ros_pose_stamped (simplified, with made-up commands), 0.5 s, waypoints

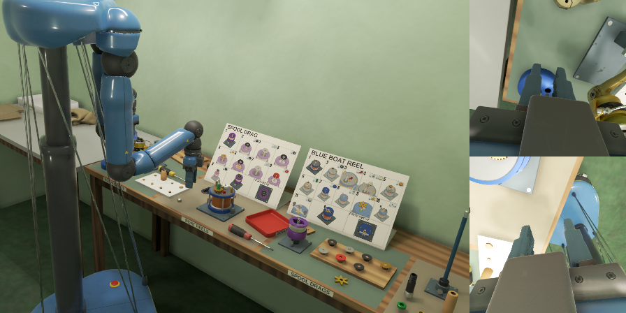R 366 -113 137, 0 0 -100, -52 -85 0, 45. L 210 491 130, 0 0 -100, 63 -77 0, 21. Base. Camera -92 -1574 862, 37 85 -36, 93 -37 8
right_pose: {position: {x: 0.3657, y: -0.1132, z: 0.1372}, orientation: {x: 0.963, y: -0.271, z: -0.001, w: 0.001}}
right_gripper: {position: 0.0448}
left_pose: {position: {x: 0.2097, y: 0.4907, z: 0.1295}, orientation: {x: 0.942, y: 0.336, z: -0.001, w: 0.001}}
left_gripper: {position: 0.0207}
base: {forward: 0.0000, left: 0.0000, turn_left: 0.000}

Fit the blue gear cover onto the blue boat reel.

right_pose: {position: {x: 0.3655, y: -0.1132, z: 0.1365}, orientation: {x: 0.964, y: -0.266, z: -0.001, w: 0.001}}
left_pose: {position: {x: 0.2102, y: 0.4903, z: 0.1295}, orientation: {x: 0.942, y: 0.336, z: 0.002, w: 0.000}}
base: {forward: -0.0303, left: 0.0348, turn_left: 0.143}
